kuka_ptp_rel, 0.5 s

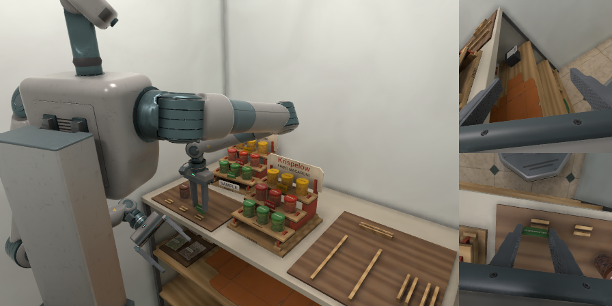R joints 78 25 -116 122 -117 70 -56, 414 -83 952, 0 0 -100, 33 94 0, 48. L joints -24 2 -16 112 -121 84 -123, 209 -78 869, -15 -89 -44, -78 38 -50, 128. Torso joints 917. Base. Camera -537 -611 1629, 85 35 -38, 37 -93 -2

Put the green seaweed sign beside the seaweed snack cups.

R: PTP_REL {A1 5.25, A2 16.62, A3 -3.55, A4 9.13, A5 -0.67, A6 -1.36, A7 -7.45}
R: GRIP(38.0)
L: PTP_REL {A1 0.04, A2 0.03, A3 0.05, A4 -0.22, A5 0.10, A6 -0.07, A7 -0.18}
SET_torso({t1 1.1})
